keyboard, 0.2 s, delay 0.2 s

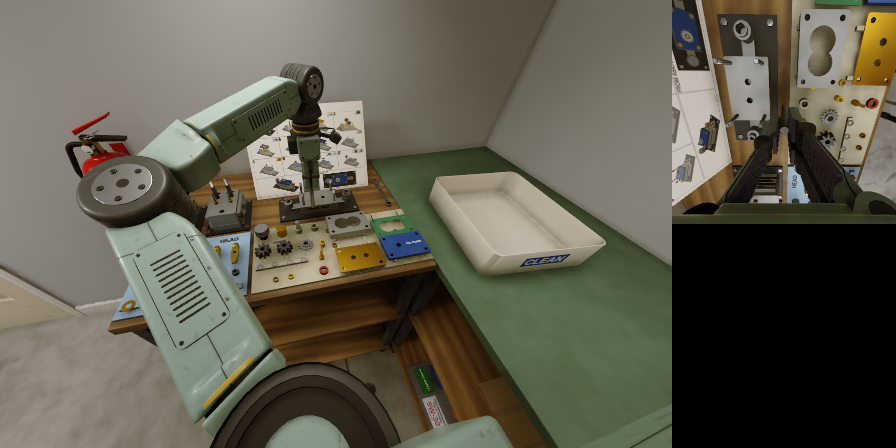R -71 364 534, 0 100 -1, 22 0 -97, 9. Camera 511, 0 70 71, 100 0 0

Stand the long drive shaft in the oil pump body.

> a2 f7 w21 x2
